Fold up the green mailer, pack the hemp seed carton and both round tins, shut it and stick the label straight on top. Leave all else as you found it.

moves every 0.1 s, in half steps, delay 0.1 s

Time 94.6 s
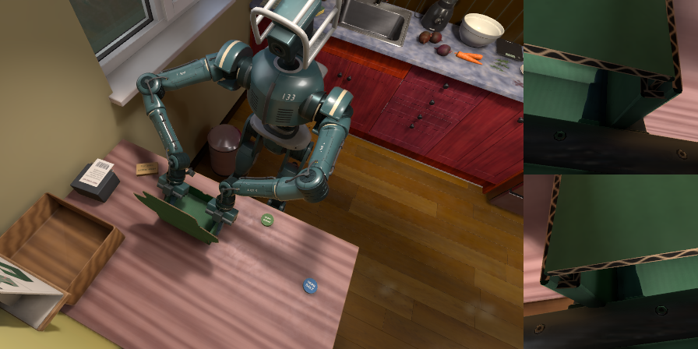C558 R431757364474585454590504456012e413684451 L480758339477585453590500456009e553671348

L512526499502502492500
L512528497500500487500
L515532496497500483500
L518536495496500480500
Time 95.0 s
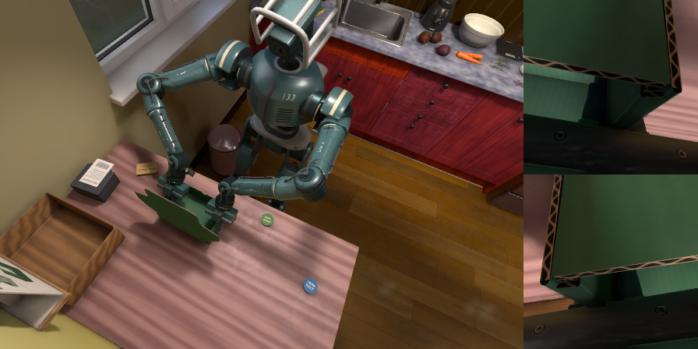C558 R431757364474585454590504456012e413684451 L480758339479585452590497455009e552671349

L518538495493500477500
L519540493494498475500
L520542494495496478500
hold
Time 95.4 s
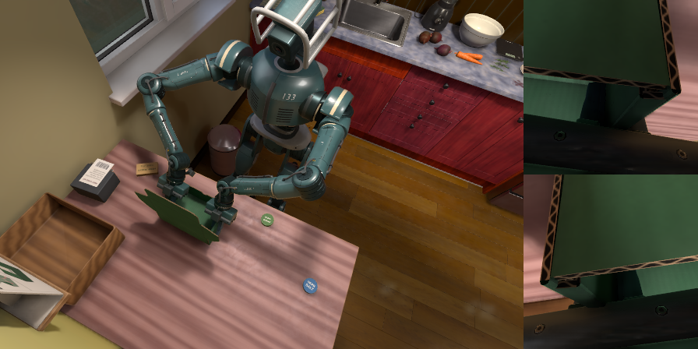C558 R431757364474585454590504456011e413684451 L481758339482585451588492454011e551671349

hold
L519542493496496480500
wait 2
R488542501 L518540495497494483500
R488536501496500503507 L516536494500494487510
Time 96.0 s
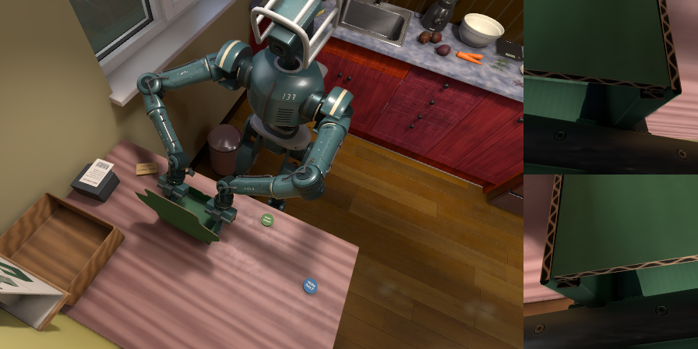C558 R431757364474585455590504456011e413684451 L481758339482585450588492454012e550671350

R491526500497500501500 L511530496502496492503
R494514499496500500511 L508520497504496495512
R497498501496500498500e496492509 L504498502507496503500e508490497
R501476507503500495508 L504476506512498503519
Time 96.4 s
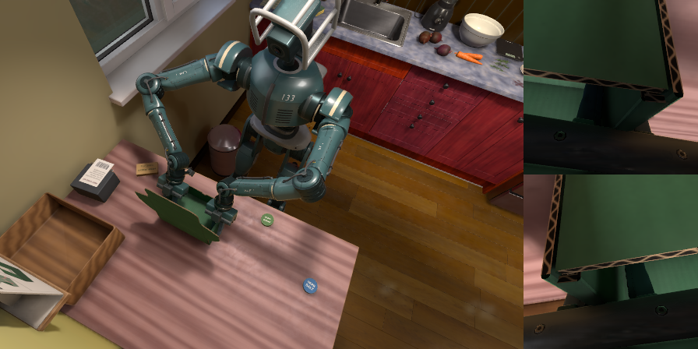C558 R431757364476586455590502456025e413684452 L481759340482587454589495455015e552672349

R508444520513500491500 L508442520520500496500
R515418534522498486510 L518416533528500489528
R509416542527496484500 L530416534530502488500
R498428546527492484514 L544430532530506488536
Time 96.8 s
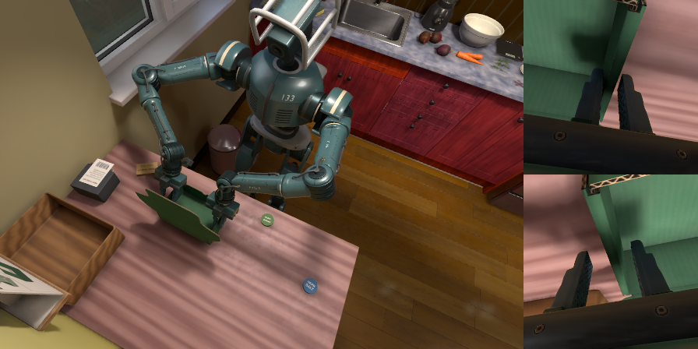C558 R432746369482591464590500457041e411676454 L483747344485593467590498455017e557664347

R477450553521484488500 L567454527525514490500e565470489
R457470562518478491518 L589476523518520491529
R447490565514472493500 L599500521515522492500
R440506565513468495519e491496560 L604516519515522492521
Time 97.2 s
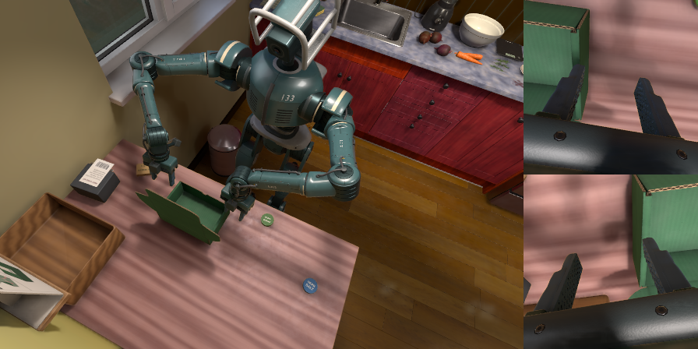C558 R426733382495598479595499470068e408670463 L500736351491599487584501445058e572657345

R440518565512468497500 L604528519511522490500
R440524565512468499518 L600536519510522489511
R440532565513468500500 L589538518510520489500
R440534560513468502515 L575534516509518491500
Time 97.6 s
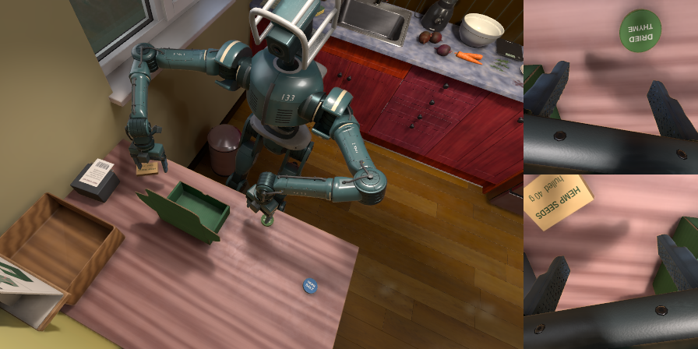C558 R413737397501599488600499494096e407670476 L523742355496600498573501432082e591660344

R445532554512470503500 L553524510506512492503e531504506
R455526547510474503505 L531514506503506495500
R468520534508482502500 L513508502
R480514519504490500500
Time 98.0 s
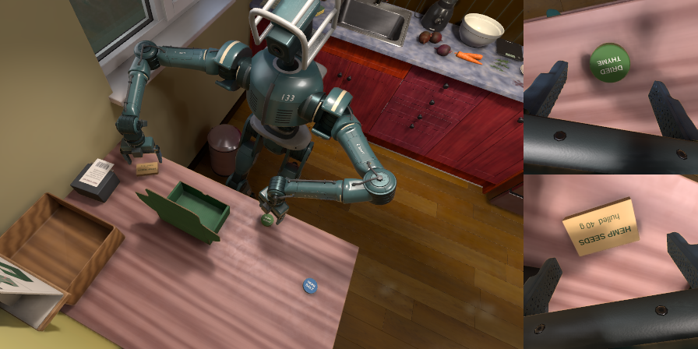C558 R402744408501600496599500515110e407673483 L533746357501600501567501426085e600662345

R492506507502496501500
L500500500
hold
hold
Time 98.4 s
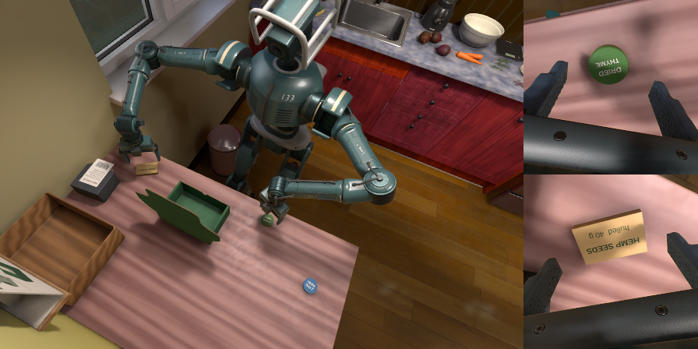C558 R400745410501600497598500518110e407673484 L533747357501600501568500426085e600662345

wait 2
R500500500 L502500501
hold
R501500503 L502500501
hold
R500500500
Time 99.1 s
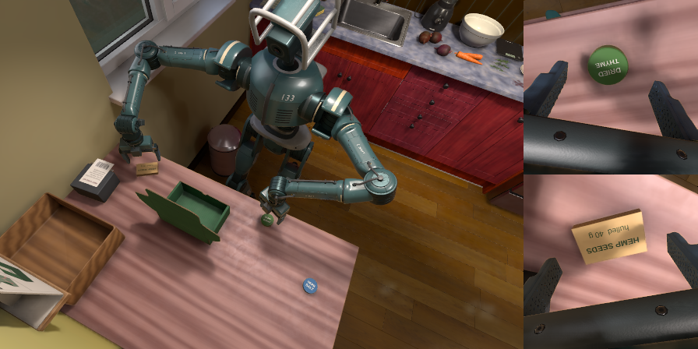C558 R400745410501600497598500518110e407673484 L533746357501600501568500426085e600662345

hold
R501504498 L498506499
R501514498 L498514499
R499528497 L498528499
R498544495e499506479 L496542498
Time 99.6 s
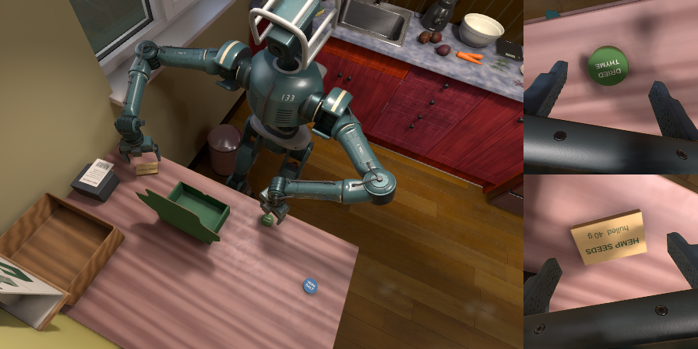C558 R400746410501600497598500518110e407673484 L533748357501600501568500426085e600662345

R499552493 L495550497500502500497
R502548492 L493548497
R502538496 L495538497
R500524496 L499526497
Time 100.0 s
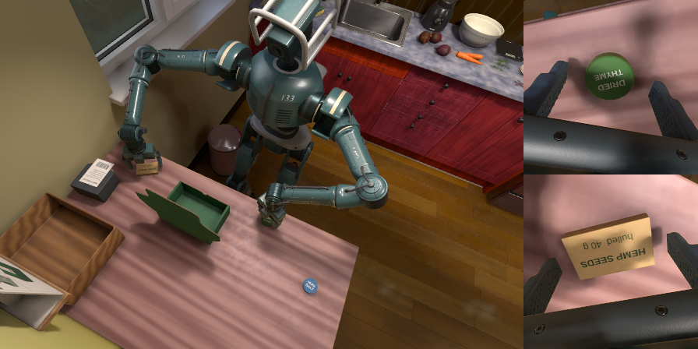C558 R400756408501600497598500518110e407676480 L532758357501600502567500426085e596668344

R499512497 L501514498
L500504500500500500497
hold
R500500500500500500497 L498500499500500500497
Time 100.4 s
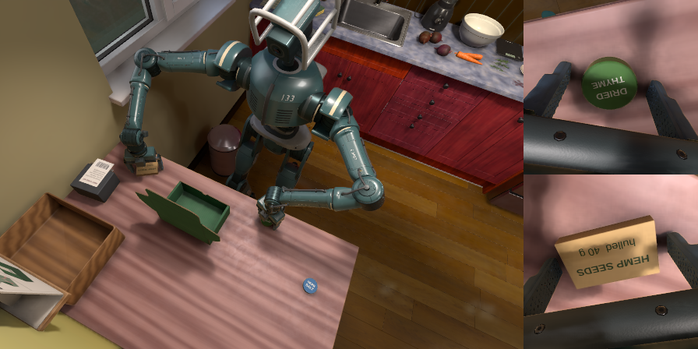C558 R400760407501600497598500518110e407677479 L532762356501600502567500426079e595670344

hold
R500500500500500500497 L500500500500500500497
hold
R500500500500500500497 L500500500500500500497
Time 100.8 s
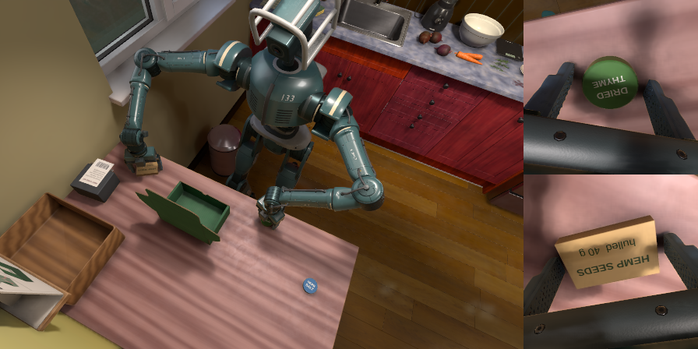C558 R400760407501600497598500518104e407677479 L532762356501600502567500426073e595670344

L500500500
R500500500500500500497 L500500500500500500497
hold
R500500500500500500497 L500500500500500500497
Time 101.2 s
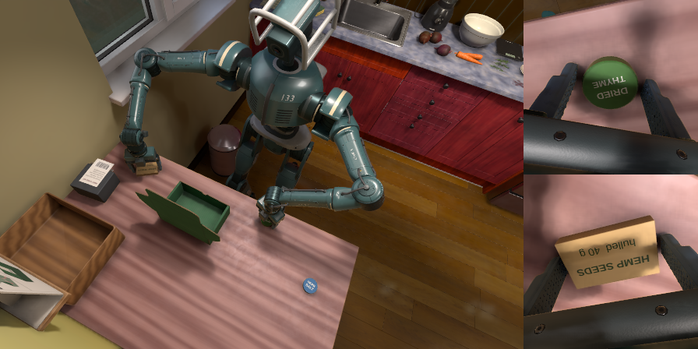C558 R400760407501600497598500518098e407677479 L532761356501600502567500426067e595670344

hold
R500500500500500500497 L500500500500500500497
hold
R500500500500500500497 L500500500500500500497
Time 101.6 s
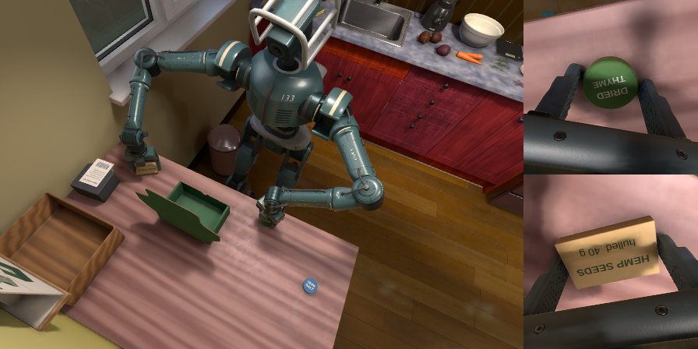C558 R400760407501600497598500518092e407677479 L532761356501600502567500426061e595670344

hold
R500500500500500500497 L500500500500500500497
hold
L500500500500500500497
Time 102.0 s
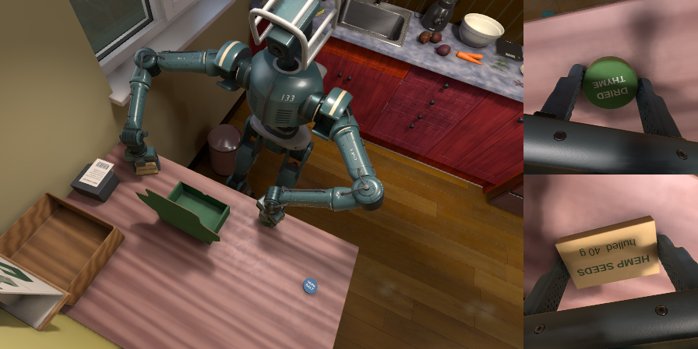C558 R400760407501600497598500518088e407677479 L532761356501600502567500426055e595670344

hold
L500500500500500500497
hold
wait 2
R500494500 L500490500
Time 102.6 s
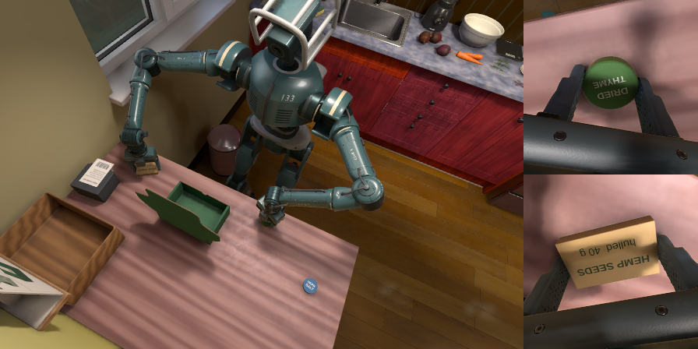C558 R400760407501600497598500518088e407677479 L532761356501600502567500426052e595670344

R500482500 L500478500
R500466500 L498460499e505474503
R500456500 L493444501
R500454500 L478440500
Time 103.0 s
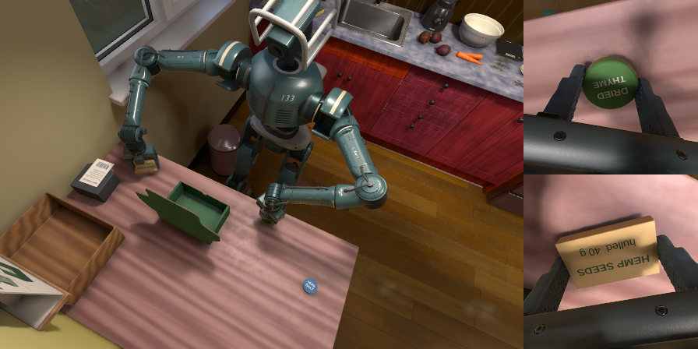C558 R400754407500600497598500518088e407676480 L531755356501600502567500426052e596667344

R500458500 L459442498498502499500
R500470500 L435446498498504499500
R500484500 L419452499501506498500
L408456498500506500500e413480501
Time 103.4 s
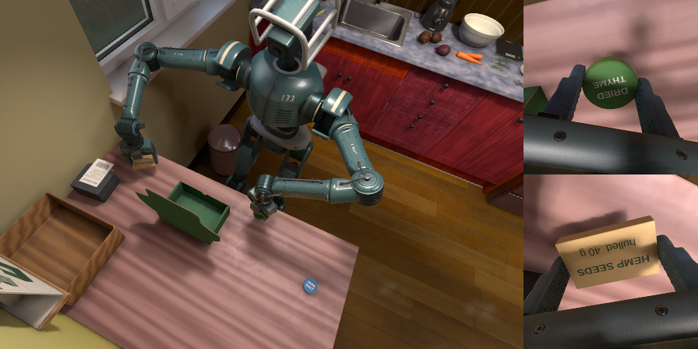C558 R400747408501600497598500518088e407674482 L523744356501600501566500425052e590661344

R500498500 L402460500498506499500e409482505
L400466501500506500500e411486510
L399476503500508500500
L399486503499508502500
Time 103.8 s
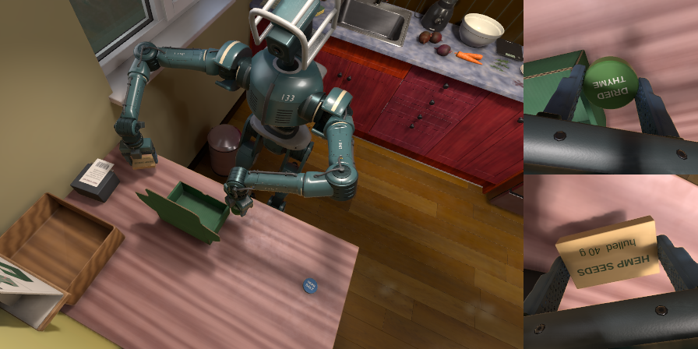C558 R400746408501600497598500518088e407673482 L498734356502600501562499421052e570657345

L400496505501506503500
L409502505501506503500
L424508506499506502500
L447510504499504502500
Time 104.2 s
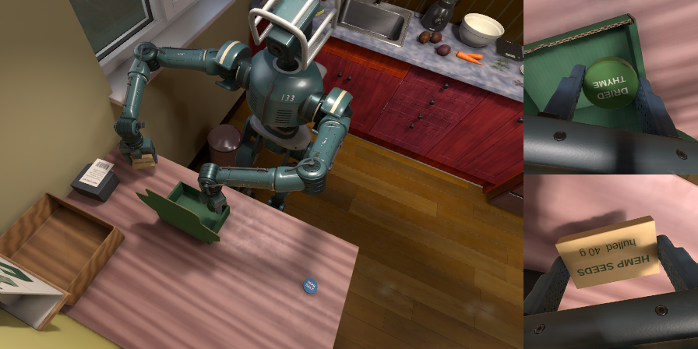C558 R400746408501600497598500518088e407673482 L477733357502600501557500418052e551661350

L469506501
L485502499
hold
hold
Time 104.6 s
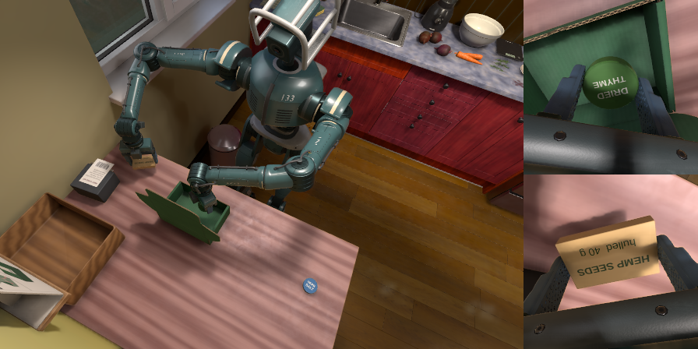C558 R400746408501600497598500518088e407673482 L471734357501600501556500417052e543663354

hold
L500512500e499496502
L500526500e495506502
L502546501
L502566501
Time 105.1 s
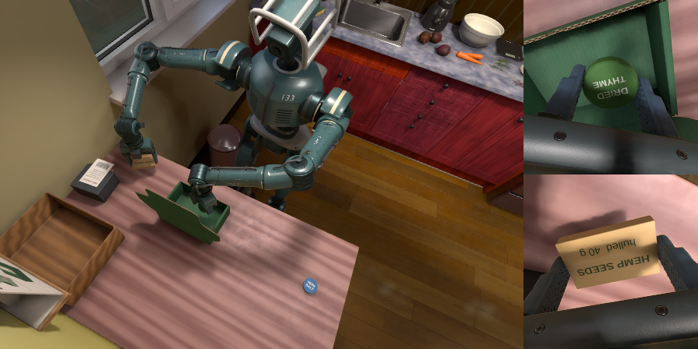C558 R400746408501600497598500518088e407673482 L471737357501600501556500417052e543664354

L500574500
L500574500
L501562498
L500546500500502500500e490524506
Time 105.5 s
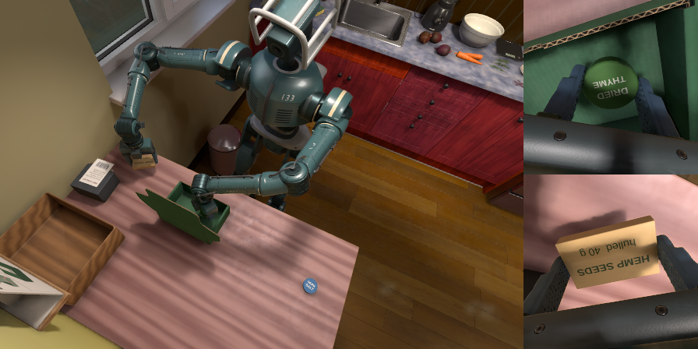C558 R400746408501600497598500518088e407673482 L471753357501600501556500417052e541673354

L500530500e496512505
L502518501500500500511e499508502
L500508500
hold
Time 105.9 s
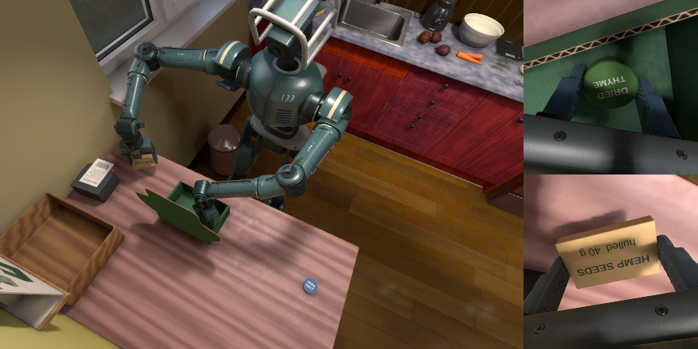C558 R400746408501600497598500518088e407673482 L471760357501600501556500417057e540677355

hold
hold
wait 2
R509492491499502502500 L500488500
R519484478497508501500 L500470500
